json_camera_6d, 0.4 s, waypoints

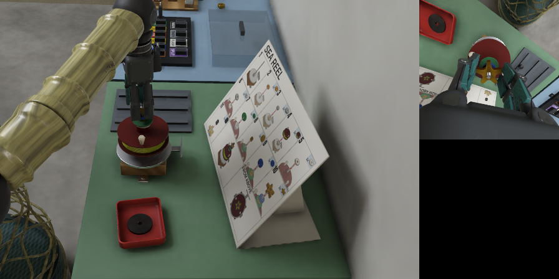R -161 -80 1125, -6 75 66, -29 -65 71, 49. Camera 881, 6 -74 -67
{"arm": {"position": [-0.161, -0.080, 1.125], "rotation": [-0.957, 0.150, -0.249, -0.285, -0.648, 0.707], "gripper": 0.049}}

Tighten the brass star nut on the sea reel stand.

{"arm": {"position": [-0.163, -0.084, 1.129], "rotation": [-0.874, -0.360, 0.326, 0.482, -0.560, 0.674], "gripper": 0.040}}
